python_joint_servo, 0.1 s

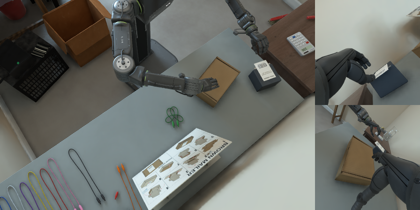R joints 91 48 -90 81 119 -61 -47, 578 -179 918, 1 5 -100, 29 96 5, 81, tips 12 -31 89, 18 110 90, 3 111 91, -11 111 87, -26 105 70. L joints 36 49 -42 91 5 0 53, 661 223 891, 73 -36 -58, -52 25 -82, 25, tips 13 -20 105, 18 -58 105, 3 -58 105, -11 -59 102, -23 -61 92. Torso joints 621. Base. Camera 719 -668 1939, -22 25 -94, 72 69 1
right.servo_j([1.594, 0.837, -1.577, 1.415, 2.076, -1.067, -0.824])
right.gripper.move(0.081)
right.move_thumb(0.012, -0.031, 0.089)
right.move_index(0.018, 0.110, 0.090)
right.move_middle(0.003, 0.111, 0.091)
right.move_ring(-0.011, 0.111, 0.087)
right.move_little(-0.026, 0.105, 0.070)
left.servo_j([0.626, 0.859, -0.729, 1.585, 0.092, -0.003, 0.921])
left.gripper.move(0.025)
left.move_thumb(0.013, -0.020, 0.105)
left.move_index(0.018, -0.058, 0.105)
left.move_middle(0.003, -0.058, 0.105)
left.move_ring(-0.011, -0.059, 0.102)
left.move_little(-0.023, -0.061, 0.092)
torso.move(0.621)
base.move(0.000, 0.000, 0.000)

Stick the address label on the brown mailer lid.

right.move_thumb(0.013, -0.031, 0.090)
right.move_little(-0.026, 0.106, 0.070)
left.servo_j([0.660, 0.729, -0.752, 1.397, 0.054, 0.079, 0.878])
left.move_thumb(0.013, -0.021, 0.104)
left.move_ring(-0.011, -0.058, 0.102)
